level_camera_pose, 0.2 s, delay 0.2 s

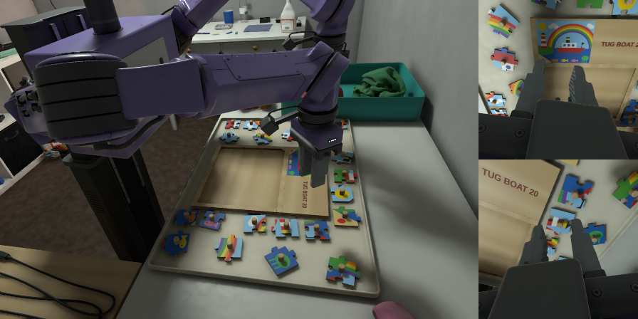R 108 390 469, -2 100 0, 39 0 -92, 30. L 177 332 687, -1 100 0, -37 0 -93, 30. Base. Camera 534, -6 58 81, 100 10 0
R527598367498600500539500408030 L544583422499600500463500407030 B500500500

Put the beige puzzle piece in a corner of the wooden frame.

R545619368500600500564500423030 L550601413500600500461500408030
